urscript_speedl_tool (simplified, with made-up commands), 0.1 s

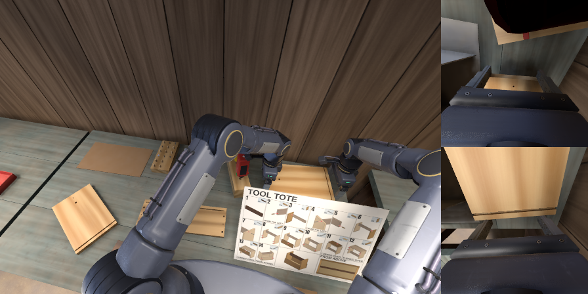R 455 739 433, 3 100 -1, 12 0 99, 100. L 182 743 465, -3 100 0, 12 0 99, 100. Base. Head 12 49. Camera 840, 0 76 65, 100 0 0

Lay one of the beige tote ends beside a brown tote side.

right: speedl(in_tool([-0.003, -0.004, -0.146, 0.00, 0.00, 0.00]), a=5)
right: rq_move(25)
left: speedl(in_tool([0.003, 0.002, -0.147, 0.00, 0.00, 0.00]), a=5)
left: rq_move(23)
set_base([0.000, 0.000, 0.00])
set_head([0.00, 0.00])
